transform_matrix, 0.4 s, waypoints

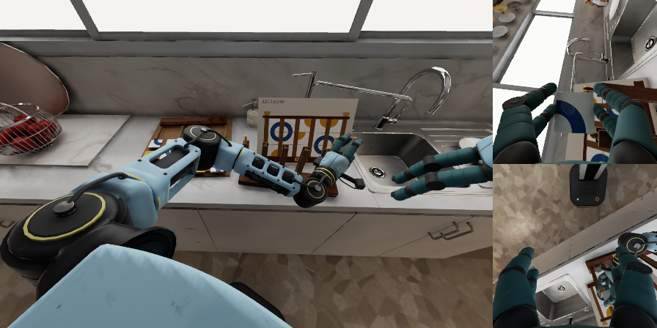R 380 -160 1306, 0 0 -100, 0 100 0, 112, tips 19 -66 131, 19 66 131, -19 66 131, -19 -66 131. L 612 -35 1172, 97 -25 7, 5 -10 -99, 51, tips 18 34 131, 19 -33 131, -19 -35 131, -19 35 131. Base. Head 32 49. Camera 121 40 1531, 56 35 -75, 52 -85 0
right matrix: -1.000 -0.001 -0.002 0.380 -0.001 1.000 0.001 -0.160 0.002 0.001 -1.000 1.306; gripper: 0.112; thumb: 0.019 -0.066 0.131; index: 0.019 0.066 0.131; middle: -0.019 0.066 0.131; ring: -0.019 -0.066 0.131
left matrix: -0.257 0.048 0.965 0.612 -0.963 -0.100 -0.252 -0.035 0.084 -0.994 0.071 1.172; gripper: 0.051; thumb: 0.018 0.034 0.131; index: 0.019 -0.033 0.131; middle: -0.019 -0.035 0.131; ring: -0.019 0.035 0.131
base: 0.000 0.000 0.000
head: 0.550 0.849

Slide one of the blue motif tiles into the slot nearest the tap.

right matrix: -1.000 0.000 -0.002 0.380 0.000 1.000 0.000 -0.160 0.002 0.000 -1.000 1.306
left matrix: -0.256 0.050 0.965 0.618 -0.963 -0.098 -0.250 -0.033 0.082 -0.994 0.073 1.167; middle: -0.019 -0.005 0.123; ring: -0.019 0.004 0.122
